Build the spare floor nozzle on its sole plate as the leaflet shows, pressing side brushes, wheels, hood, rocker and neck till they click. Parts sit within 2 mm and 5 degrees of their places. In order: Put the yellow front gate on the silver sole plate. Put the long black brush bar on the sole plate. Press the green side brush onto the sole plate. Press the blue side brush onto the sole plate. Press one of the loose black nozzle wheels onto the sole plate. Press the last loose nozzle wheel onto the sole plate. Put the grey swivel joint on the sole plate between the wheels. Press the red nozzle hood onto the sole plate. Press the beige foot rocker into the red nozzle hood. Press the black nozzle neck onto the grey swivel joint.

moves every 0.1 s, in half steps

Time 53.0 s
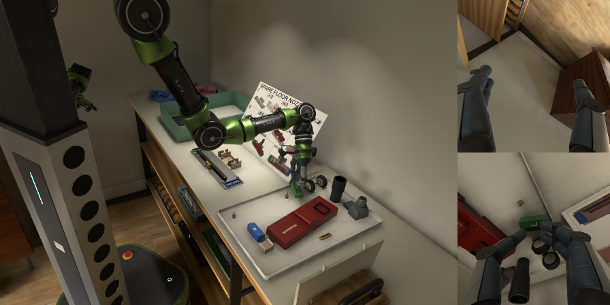C532 R563668477500600501492499600021t500480645i512518647m488518647e480612463 L329658575487588546447533422126t500575645i512426647m488426647e350616478

hold
hold
R498522502500496500500t500496500i500504500m500504500
R499544504500494500500t500488500i500513500m500513500
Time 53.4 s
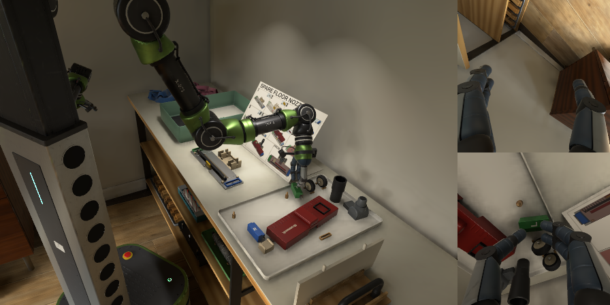C532 R563670477500600501492499600025t500478645i512520647m488520647e480611463 L329658575487588546447533422126t500575645i512426647m488426647e350616478

R499556504t500480500i500520500m500521500
R500550502t500478500i500522500m500523500
R498532500i500516500
Rt500489500i500511499
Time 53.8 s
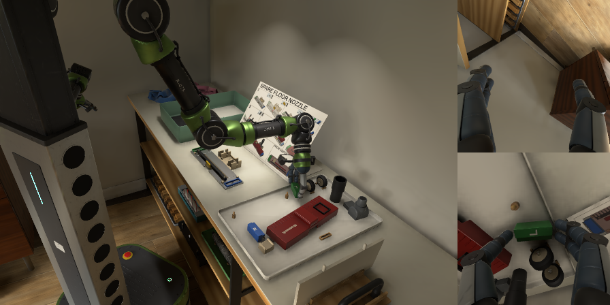C532 R563678478499600501490499599070t500455646i512543647m488542647e481611464 L329658575487588546447533422126t500575645i512426647m488426647e350616478

Rt500496500i500504499
Rt500499500
Rt500501500m500503500
hold
Rt500508500i500491500m500492500
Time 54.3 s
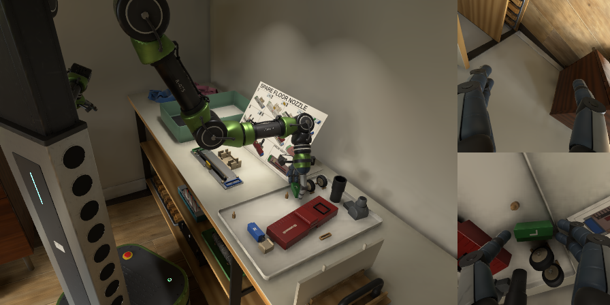C532 R563678477500600502490498599073t500454646i512545646m488543646e481611464 L329658575487588546447533422126t500575645i512426647m488426647e350616478

R498504500t500512500i500488500m500490501
Rt500511500i500489500m500494501
Rt500505500i500495500
Rt500499500i500501500m500495500
hold
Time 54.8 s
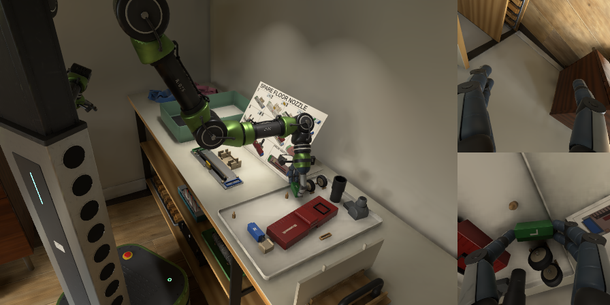C532 R563678478500600502489498599058t500463646i512537647m488540646e481611464 L329658575487588546447533422126t500575645i512426647m488426647e350616478

hold
R496504497
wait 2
Rt500507499i500495500m500495500
Rt500521495i500484497m500484498
Rt500532489i500475494m500474495
Rt500532489i500472493m500474494
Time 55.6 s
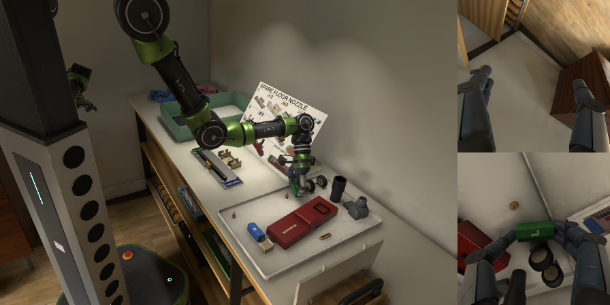C532 R563678478500600502490498599054t500466644i512537646m488538646e481611464 L329658575487588546447533422126t500575645i512426647m488426647e350616478

Rt500528491i500473494m500475495
Rt500525492i500474494m500476495
Rt500524493i500475495m500477496
Ri500476495m500478496
Rt500523494
Rt500522494i500477495m500479496
R496500499
R496494499
R496486499
R490466499500496498500
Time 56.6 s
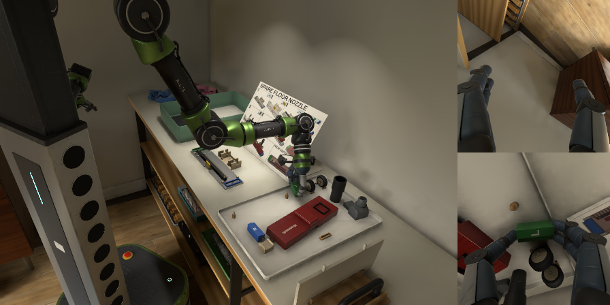C532 R563678478499600501490499599054t500467644i512537646m488538646e481611464 L329658575487588546447533422126t500575645i512426647m488426647e350616478

R480448501500492498500
R459438507500482500500
R438436516500472500500
R413450530500458500500
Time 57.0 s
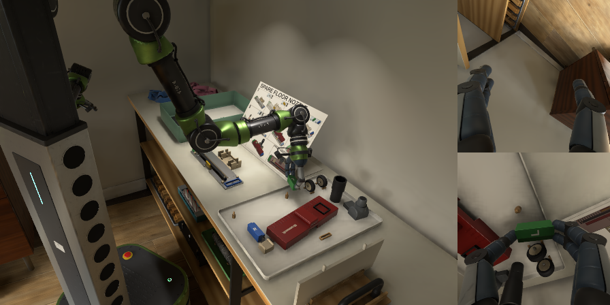C532 R558669479500600501482499598054t500466644i512537646m488538646e474614462 L329658575487588546447533422126t500575645i512426647m488426647e350616478

R393464542500446500500
R375480559500436500500
R362490574500428500500t500521495i500478496m500480497
R358496587500424500500
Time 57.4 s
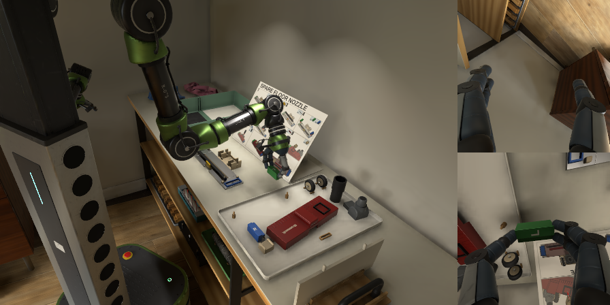C532 R542664486500600501455499589054t500466644i512537646m488538646e457619458 L329658575487588546447533422126t500575645i512426647m488426647e350616478

R359498593500420500500
R362500599500420502500
R364500602500420502500t500521495i500480496m500482497
R367500608502420502500
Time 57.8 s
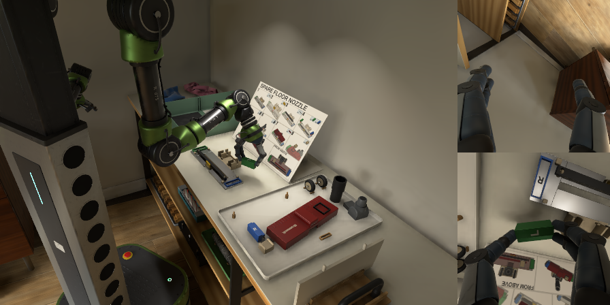C532 R517664504500600500417500556054t500466645i512537646m488537646e444620450 L329658575487588546447533422126t500575645i512426647m488426647e350616478

R369500610502420502500t500520495i500481496
R371500612502422502500
R372500614502422502500
R374500615502422502500
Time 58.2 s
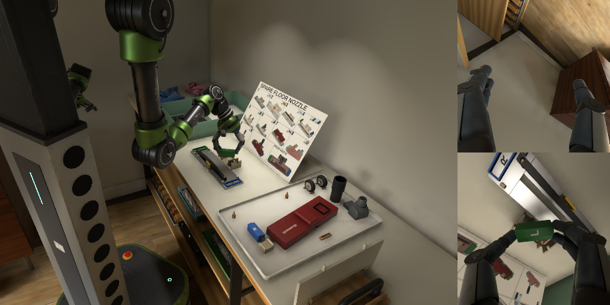C532 R499664519500600500402500520054t500466645i512537646m488537646e442620447 L329658575487588546447533422126t500575645i512426647m488426647e350616478

R378500615502422502500
R387500608502428502500
R398500598502434502500
R412500586502444502500
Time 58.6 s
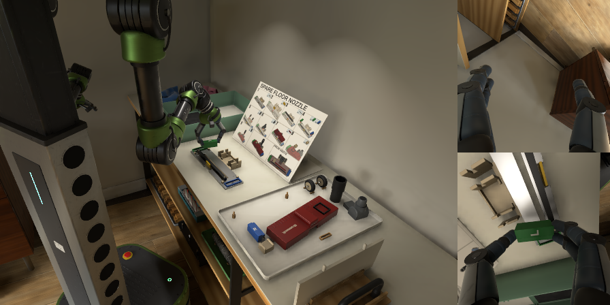C532 R478664539500600499404500473054t500466645i512537646m488537646e444620451 L329658575487588546447533422126t500575645i512426647m488426647e350616478

R427504572502454502500
R445508556500466502500
R459516540500476502500
R475520525502484502500
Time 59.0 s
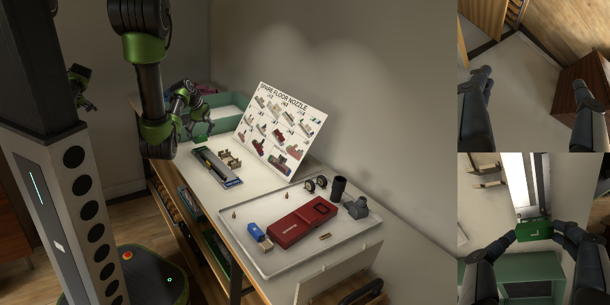C532 R468665550499600499412499452054t500466645i512537646m488537646e444620456 L329658575487588546447533422126t500575645i512426647m488426647e350616477

R485526512
R493526505
R496526501
R498522500
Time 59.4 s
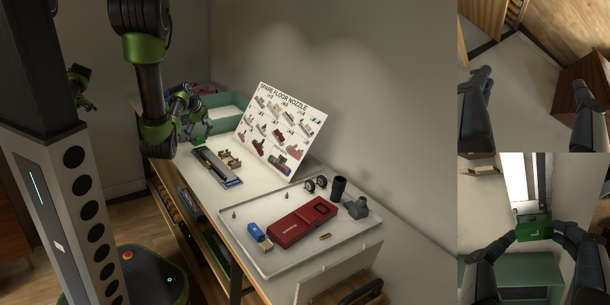C532 R466670551499600500414499448054t500466645i512537646m488537646e444620456 L329658575487588546447533422126t500575645i512426647m488426647e350616477

R498518498
hold
hold
hold
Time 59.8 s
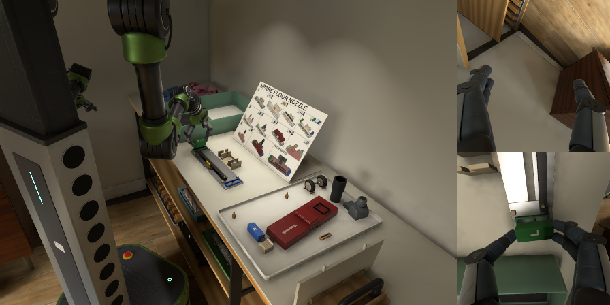C532 R466672551499600500414499449054t500466645i512537646m488537646e444620456 L329658575487588546447533422126t500575645i512426647m488426647e350616477

hold
R502504500496500503500
R504510501495500505500
R504514501
R500516500499500504500
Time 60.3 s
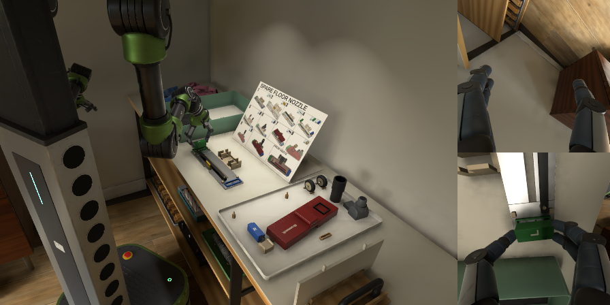C532 R467674551497600498414496449054t500466645i512537646m488537646e444620458 L329658575487588546447533422126t500575645i512426647m488426647e350616477

R498518500
R498522498
R498524498
R498524500
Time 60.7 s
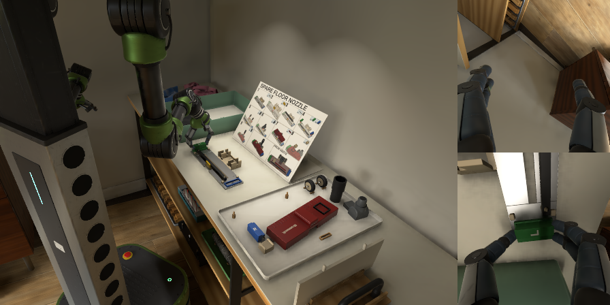C532 R467677551495600498414495449054t500466645i512537646m488537646e444620458 L329658575487588546447533422126t500575645i512426647m488426647e350616477

R498526498
R498532498
R498532498
Rt500521495
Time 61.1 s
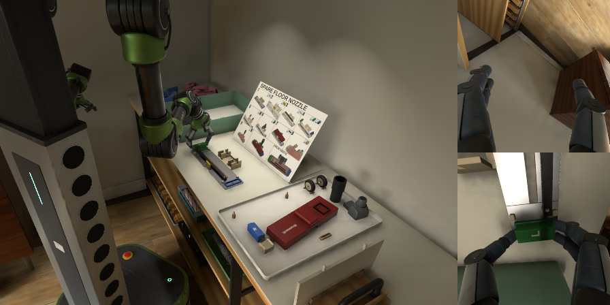C532 R467678552496600499414496449054t500467644i512538645m488538646e444620458 L329658575487588546447534422126t500575645i512426647m488426647e350616478

R496520497t500522494i500479497m500480496
R496510497t500523494i500478497m500479496
R496504497t500523494i500477496m500478496
R496498497
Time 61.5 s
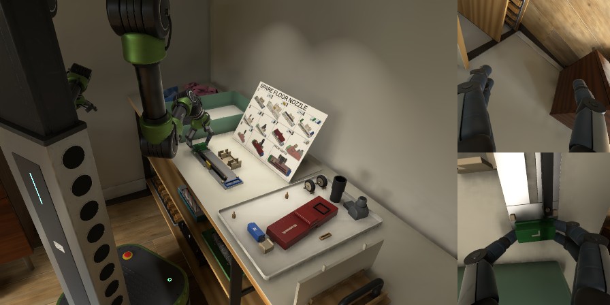C532 R467678552496600498414495449054t500468643i512538646m488538646e444620458 L329658575487588546447533422126t500575645i512426647m488426647e350616478

R496496497t500524494
R496494499
hold
hold
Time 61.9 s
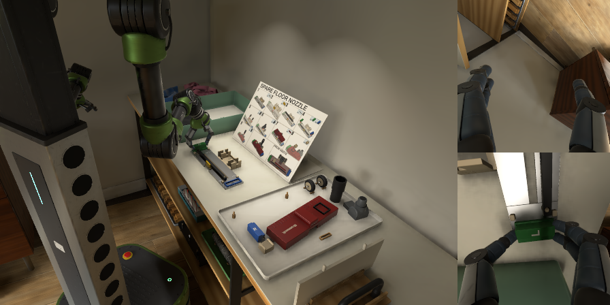C532 R467677552496600498414495449054t500467644i512538646m488538646e444620458 L329658575487588546447533422126t500575645i512426647m488426647e350616478

hold
hold
R498500498t500518496i500483498m500484498
R498504498t500506499i500494500m500495500
R498502498t500499500i500501500m500501500
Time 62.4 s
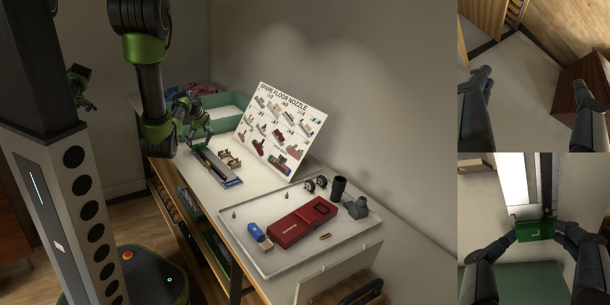C532 R467677552496600498414495449055t500466644i512538646m488539646e444620457 L329658575487588546447533422126t500575645i512426647m488426647e350616477

Rt500498500i500502500m500502500
R498494498t500497500i500503500m500503500
R498484498t500496500i500504500m500504500
R498468500t500492501i500504500
R498454500t500494501i500501500m500501500
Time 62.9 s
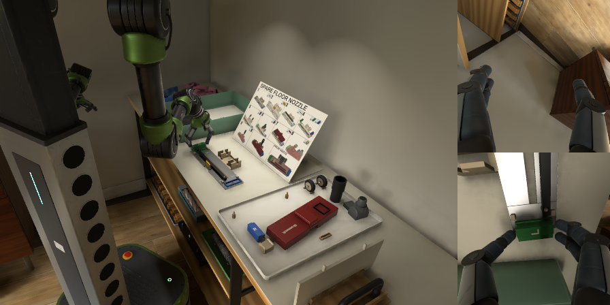C532 R467675551495600498414495449065t500461644i512543646m488543646e444620457 L329658575487588546447533422126t500575645i512426647m488426647e350616477

R498450500t500496501
R498452500
R498466498
hold
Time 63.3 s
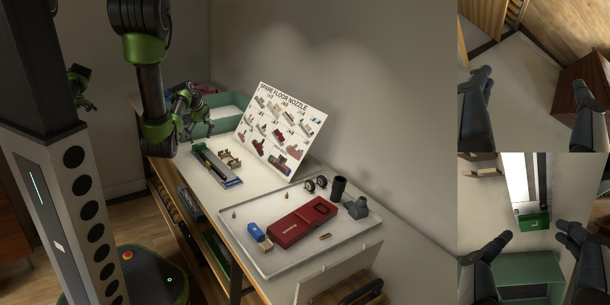C532 R467668551496600498414495449069t500457645i512543647m488543646e444620458 L329658575487588546447533422126t500575645i512426647m488426647e350616477

hold
R498500500
hold
R496502501
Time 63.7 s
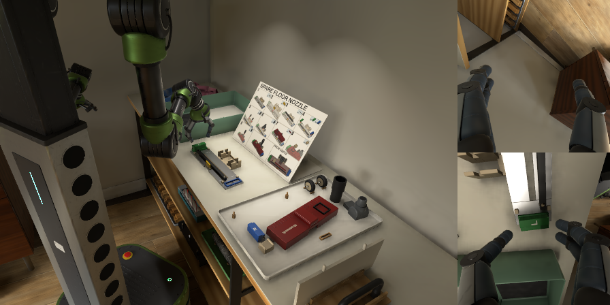C532 R467667551495600498414495449069t500457645i512543647m488543646e444620458 L329658575487588546447533422126t500575645i512426647m488426647e350616477

hold
hold
R498500498
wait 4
R498492500e501492504 L498494498e498494502
R498480500e501482504 L498482498e498482502
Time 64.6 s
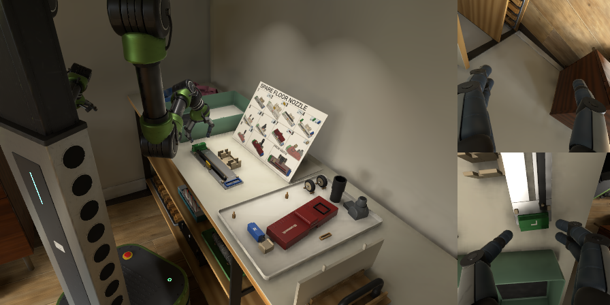C532 R467667551495600498414495449069t500457645i512543647m488543646e444620458 L329658575487588546447533422126t500575645i512426647m488426647e350616477

R498466500e501466504 L498466498e498466502
R498452498e501454504 L496452501e499456504
R498438498e501448504 L496440501e499450506
R498434498e501446506 L496436501e499448506
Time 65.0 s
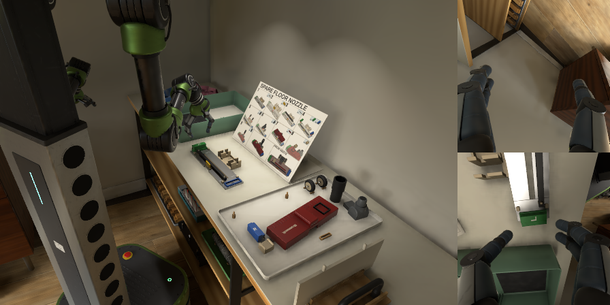C532 R467660551495600498414495449069t500457645i512543647m488543646e444613458 L329650575487588546447533422126t500575645i512426647m488426647e350609478

R498438498e501446506 L498440498e499448504
R496444501e501446506 L498444498e499448504
R496446501e501446504 L498446498e498448502
R496448501e501446504 L498450500e498448502
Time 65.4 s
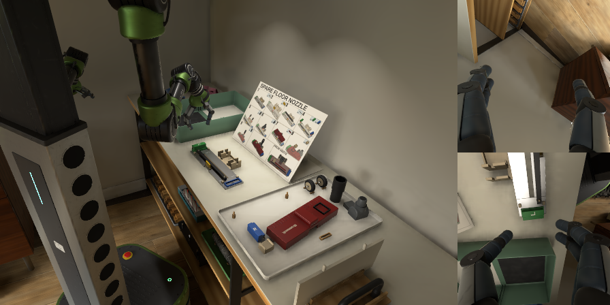C532 R467650552495600498414495449069t500457645i512543647m488543646e444604458 L329640575487588546447533422126t500575645i512426647m488426647e350601478

R498446498e501446504 L498450500e498448502
R498446498e501446504 L498450500e499448504
R498446498e501446504 L496448499e499448504
R498448498e501446504 L496448499e498448502
